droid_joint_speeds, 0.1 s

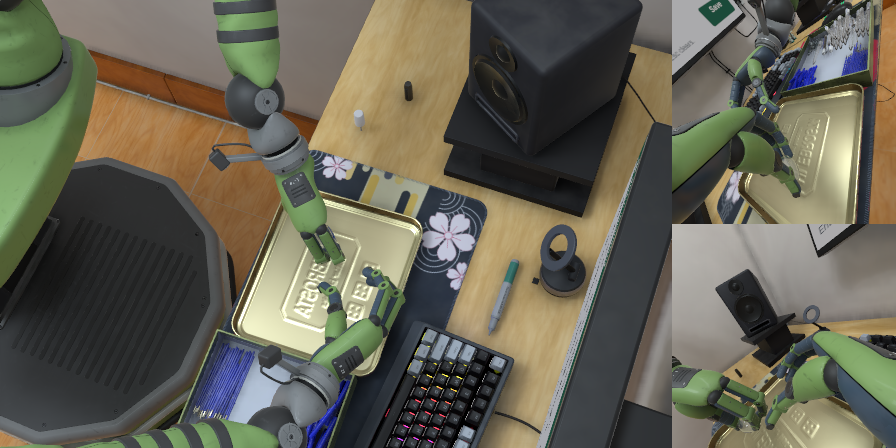R joints 21 66 31 84 42 37 -61, 666 36 89, -42 77 -48, 83 54 13, 50, tips 15 8 146, 23 73 144, 6 74 144. L joints 28 46 40 123 50 -25 -113, 592 110 43, 14 6 -99, -71 70 -5, 34, tips 16 -17 147, 23 -65 144, 6 -66 144. Torso joints 412. Camera 939 -325 1309, -24 33 -91, 92 38 -11

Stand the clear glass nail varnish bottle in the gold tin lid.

[0.00, 0.00, 0.00, 0.00, 0.00, 0.00, 0.00, 0.58, 0.000, 0.000, 0.000, 0.000, 0.000, 0.000, 0.000, 0.000, 0.000, -0.02, 0.04, -0.02, -0.02, -0.04, -0.01, 0.03, 0.84, 0.000, 0.000, 0.000, 0.000, 0.000, 0.000, 0.000, 0.000, 0.000, 0.000]
